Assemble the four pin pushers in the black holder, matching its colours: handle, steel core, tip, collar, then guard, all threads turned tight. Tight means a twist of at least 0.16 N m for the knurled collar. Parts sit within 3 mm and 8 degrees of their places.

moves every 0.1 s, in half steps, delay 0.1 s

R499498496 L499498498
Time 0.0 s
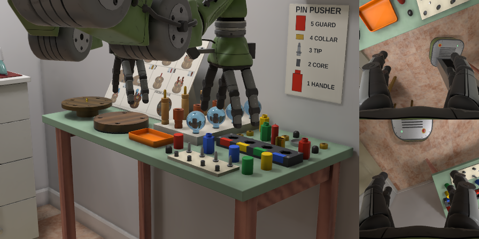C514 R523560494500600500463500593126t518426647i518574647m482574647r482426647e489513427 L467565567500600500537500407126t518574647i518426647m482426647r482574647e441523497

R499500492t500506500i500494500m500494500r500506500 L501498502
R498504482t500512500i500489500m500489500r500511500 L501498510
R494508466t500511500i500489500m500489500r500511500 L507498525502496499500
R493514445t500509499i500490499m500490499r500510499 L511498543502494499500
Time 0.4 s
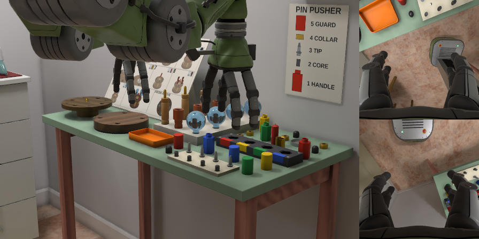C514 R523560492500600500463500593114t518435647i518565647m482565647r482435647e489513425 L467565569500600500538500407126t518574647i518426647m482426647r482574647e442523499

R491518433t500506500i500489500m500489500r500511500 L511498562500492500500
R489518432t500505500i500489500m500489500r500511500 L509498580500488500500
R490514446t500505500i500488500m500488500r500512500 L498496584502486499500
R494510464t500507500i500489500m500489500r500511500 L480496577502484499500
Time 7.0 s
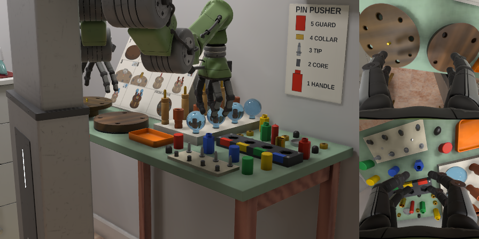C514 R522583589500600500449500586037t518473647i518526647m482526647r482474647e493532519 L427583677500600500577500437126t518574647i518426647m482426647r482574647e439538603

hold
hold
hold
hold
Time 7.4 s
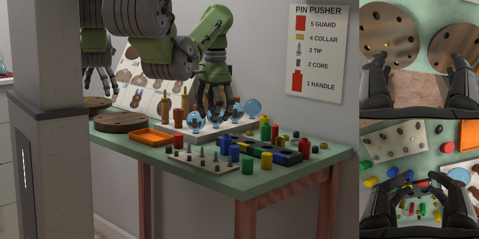C514 R522585589500600500449500586037t518473647i518526647m482526647r482474647e493536519 L427585677500600500577500437126t518574647i518426647m482426647r482574647e439542603

hold
R498504501500492500500
R498510501500480500500
R497518503500462500500
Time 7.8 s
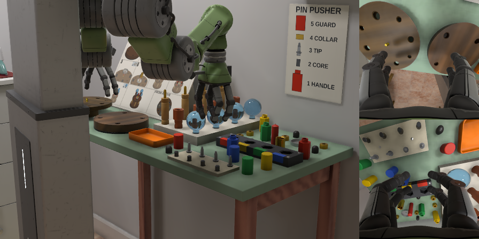C514 R522586589500600500445500584037t518473647i518526647m482526647r482474647e493536519 L427585677500600500577500437126t518574647i518426647m482426647r482574647e439542603

R496522506502446499500
R493524505502438499500
R493522505500440500500
R494518502500456500500
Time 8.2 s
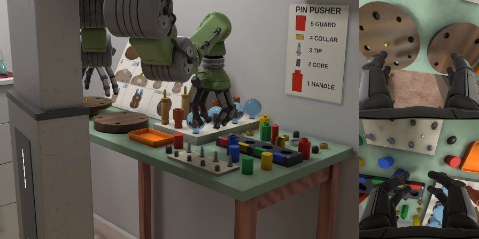C514 R521591591500600500417500555037t518473647i518526647m482526647r482474647e493537519 L427585677500600500577500437126t518574647i518426647m482426647r482574647e439542603

R496514501500472500500
hold
hold
R499500498502500499500
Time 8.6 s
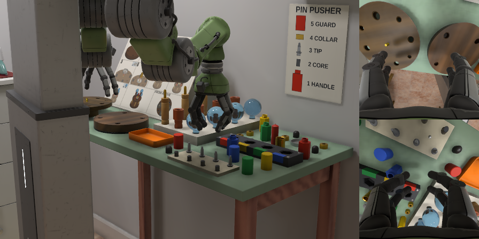C514 R520593591500600500408500539037t518473647i518526647m482526647r482474647e493537520 L427585677500600500577500437126t518574647i518426647m482426647r482574647e439542603

hold
hold
R507492495
R514486493
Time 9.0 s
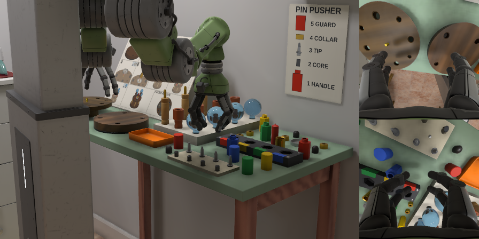C514 R521593591500600500408500539037t518473647i518526647m482526647r482474647e493538519 L427585677500600500577500437126t518574647i518426647m482426647r482574647e439542603

R534486488498498501500
R552490484498496501500
R559498481500496500500
R557506482
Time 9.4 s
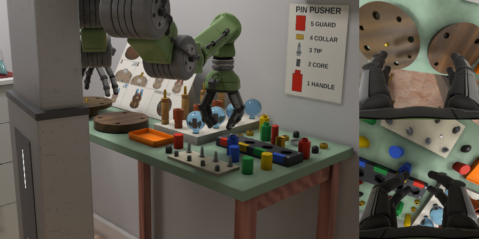C514 R529591589500600500407500537037t518473647i518526647m482526647r482474647e494536521 L427585677500600500577500437126t518574647i518426647m482426647r482574647e439542603

R540510486
R520512491
R507508495500498500500
hold
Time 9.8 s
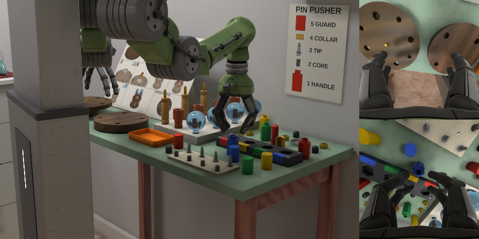C514 R537593586500600500407500537037t518473647i518526647m482526647r482474647e496536522 L427585677500600500578500437126t518574647i518426647m482426647r482574647e439542603

R499498498
hold
R499500498
R499506498
R500514500502502499500
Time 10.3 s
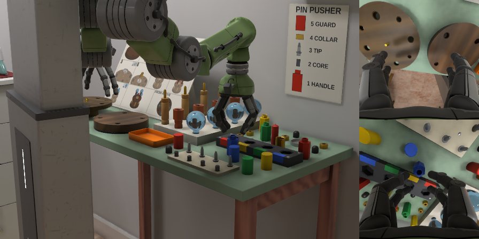C514 R537594586499600500407500536037t518473647i518526647m482526647r482474647e496537522 L427585677500600500577500437126t518574647i518426647m482426647r482574647e439542603

R500526500
R499532498
R499528498
R499518498t500503500i500497500m500497500r500503500
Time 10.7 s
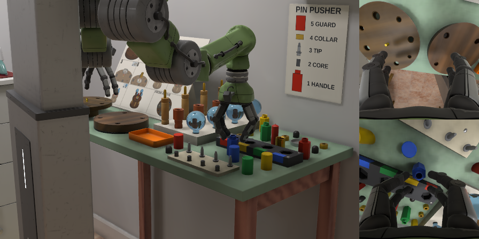C514 R537599587500600500407499537037t518473647i518526647m482526647r482474647e496539522 L427585677500600500577500437126t518574647i518426647m482426647r482574647e439542603

R499510498t500509500i500492500m500492500r500508500
R499504498t500504499i500495499m500495499r500505499
Rt500515494i500479492m500478492r500522492
R499500496t500501500i500500501m500497500r500503500
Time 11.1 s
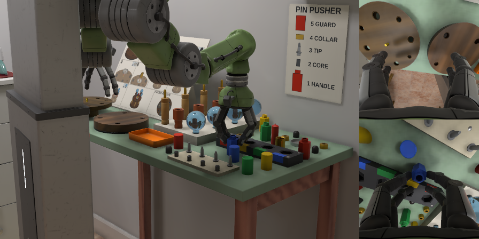C514 R537601587500600500407500537026t518479646i518521646m482520646r482480646e496540521 L427585677500600500577500437126t518574647i518426647m482426647r482574647e439542603

Rt500498501i500502501m500499502r500501502
Rt500508498i500487496m500496499r500504499
Rt500522490i500467484m500473486r500527486
Rt500534481i500454470m500460471r500540471
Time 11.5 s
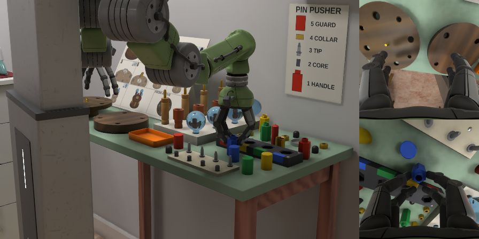C514 R537601587500600500407500537023t518480646i518519646m482511644r482489644e496540521 L427585677500600500577500437126t518574647i518426647m482426647r482574647e439542603

Rt500534481i500455470m500468476r500532476
Rt500535480i500453469m500467476r500533476
R499498498
R499488498499498498500
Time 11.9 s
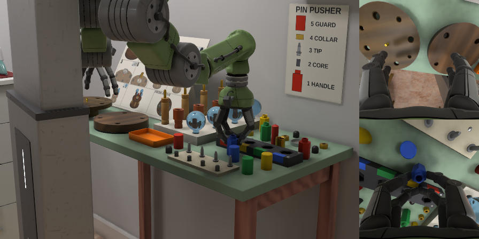C514 R537601587500600500407500537021t518482645i518519645m482505641r482495641e496540521 L427585677500600500577500437126t518574647i518426647m482426647r482574647e439542603

R501476497499496498500
R508460497500490500500
R517448494500482500500
R533452486498476501500
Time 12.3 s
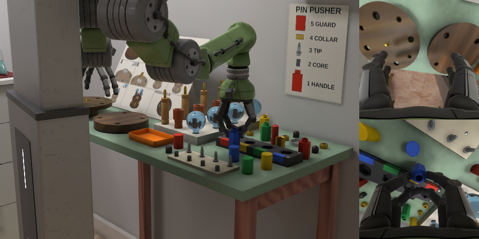C514 R538595586500600500405500531021t518482645i518519645m482505641r482495641e496538521 L427585677500600500577500437126t518574647i518426647m482426647r482574647e439542603

R550464478498472501500
R561480474500466500500
R568496472500464500500
R572504470500464500500
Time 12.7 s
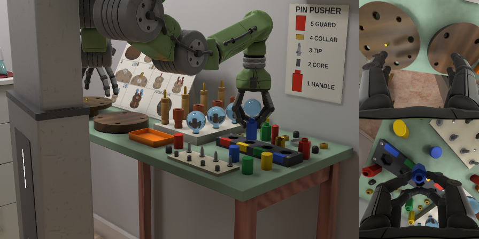C514 R552589581500600500400500505021t518482645i518519645m482505641r482495641e500533524 L427585677500600500577500437126t518574647i518426647m482426647r482574647e439542603

R572510470499464498500
R567516472499468498500
R557518476499476498500
R536518483499486498500
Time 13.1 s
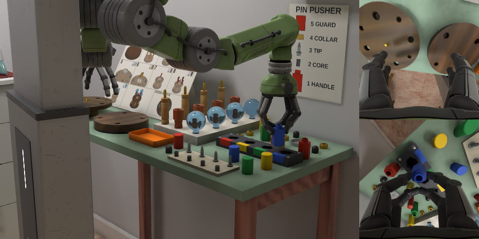C514 R565591576500600500401499483021t518482645i518519645m482505641r482495641e505532526 L427585677500600500577500437126t518574647i518426647m482426647r482574647e439542603

R516516492502492499500
hold
R499500498499500498500
hold
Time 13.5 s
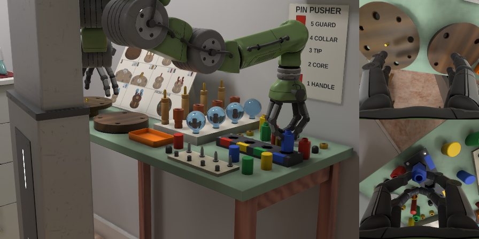C514 R569594575500600500402500478021t518482645i518519645m482505641r482495641e508533527 L427585677500600500577500437126t518574647i518426647m482426647r482574647e439542603

hold
R499500498
R499502498
R497502499
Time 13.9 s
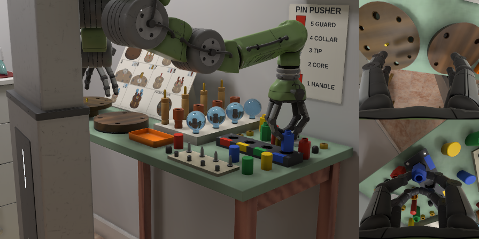C514 R569594575500600500402500478021t518482645i518519645m482505641r482495641e508533527 L427585677500600500578500437126t518574647i518426647m482426647r482574647e439542603

R497506499
R497508497
R499508496
R499510498
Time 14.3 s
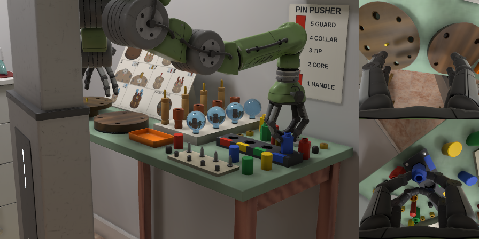C514 R568596574500600500402500478021t518482645i518519645m482505641r482495641e508534527 L427585677500600500578500437126t518574647i518426647m482426647r482574647e439542603

R499510498
R499510498
R499510498
R499508498
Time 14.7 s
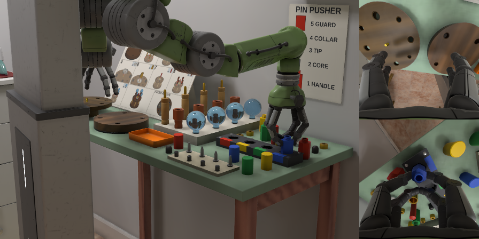C514 R569599575500600500402500478021t518482645i518519645m482505641r482495641e508535527 L427585677500600500577500437126t518574647i518426647m482426647r482574647e439542603

R499508498
R499508498
R499506498
hold
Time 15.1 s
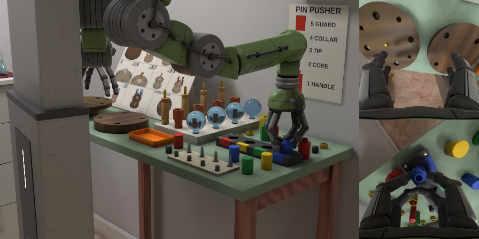C514 R569600575500600500402500478021t518482645i518519645m482505641r482495641e508536527 L427585677500600500578500437126t518574647i518426647m482426647r482574647e439542603

hold
R499500496502496499500t500518492i500473488m500482490r500518490
R499500496502494499500t500501500i500499500m500499500r500501500
Rt500499500i500501500m500501500r500499500
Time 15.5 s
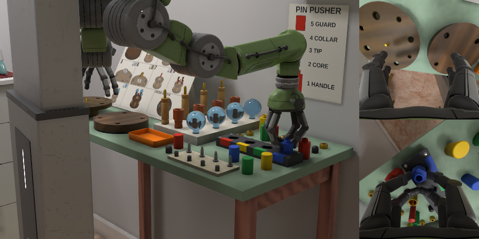C514 R568600575500600500403500477022t518482645i518519646m482505642r482495642e508536527 L427585677500600500577500437126t518574647i518426647m482426647r482574647e439542603

Rt500499500i500501500
R499500498t500498499i500501499m500501499r500499499
R499498498t500498500i500501500m500502500r500498500
R499492498500502500500t500493500i500506500m500513502r500487502
R499484498500506500500t500494501i500507501m500515504r500485504
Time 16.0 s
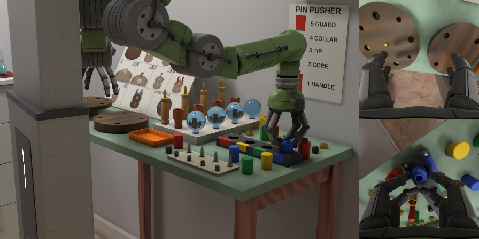C514 R569600574500600500403500476031t518477646i518523646m482510642r482490642e508535527 L427585677500600500577500437126t518574647i518426647m482426647r482574647e439542603

R500470500500508500500t500497501i500504501m500514504r500486504
R504460501500512500500i500501501m500509503r500491503
R517464505500524500500i500499500m500505501r500495501
R530472508500540500500
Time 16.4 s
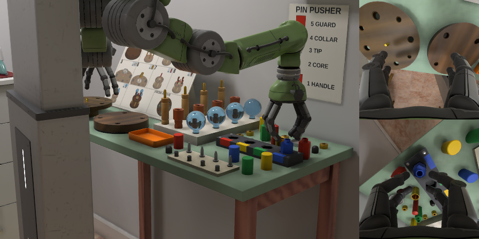C514 R570594575500600500401500485038t518474646i518528647m482524646r482476646e508534527 L427585677500600500577500437126t518574647i518426647m482426647r482574647e439542603

R543484513500556500500m500502500r500498500
R550494516500564500500
R550500514500558500500
R542504511502548499500
